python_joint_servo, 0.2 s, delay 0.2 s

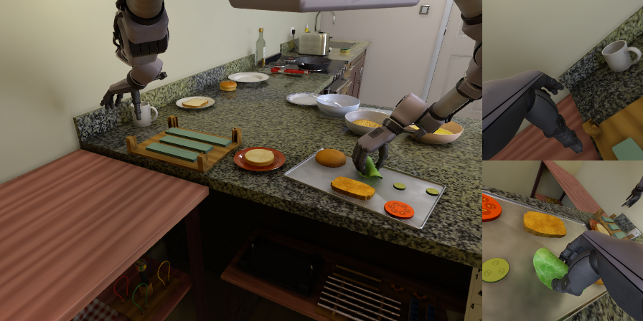R joints -35 43 66 -71 54 52, 153 -438 20, 0 1 -100, 38 92 1, 27, tips 15 22 125, 22 66 126, 5 63 125, -12 64 122, -32 65 109. L joints 50 -8 29 133 44 -125, 734 151 163, 18 14 -97, -87 -45 -22, 96, tips 15 12 123, 26 -105 124, 5 -106 125, -16 -106 122, -40 -102 103. Torso joints 743. Base. Camera -383 378 530, 75 -47 -47, -53 -85 -1
right.servo_j([-0.607, 0.748, 1.145, -1.239, 0.946, 0.914])
right.gripper.move(0.027)
right.move_thumb(0.015, 0.022, 0.125)
right.move_index(0.022, 0.066, 0.126)
right.move_middle(0.005, 0.063, 0.125)
right.move_ring(-0.012, 0.064, 0.122)
right.move_little(-0.032, 0.065, 0.109)
left.servo_j([0.869, -0.138, 0.511, 2.328, 0.766, -2.180])
left.gripper.move(0.096)
left.move_thumb(0.015, 0.012, 0.123)
left.move_index(0.026, -0.105, 0.124)
left.move_middle(0.005, -0.106, 0.125)
left.move_ring(-0.016, -0.106, 0.122)
left.move_little(-0.040, -0.102, 0.103)
torso.move(0.743)
base.move(0.000, 0.000, 0.000)

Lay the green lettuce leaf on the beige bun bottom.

right.servo_j([-0.602, 0.741, 1.137, -1.244, 0.947, 0.908])
right.gripper.move(0.009)
right.move_thumb(0.016, 0.036, 0.123)
right.move_index(0.021, 0.056, 0.124)
right.move_middle(0.005, 0.058, 0.124)
right.move_ring(-0.011, 0.057, 0.122)
right.move_little(-0.030, 0.057, 0.109)
left.servo_j([0.865, -0.137, 0.519, 2.332, 0.768, -2.186])
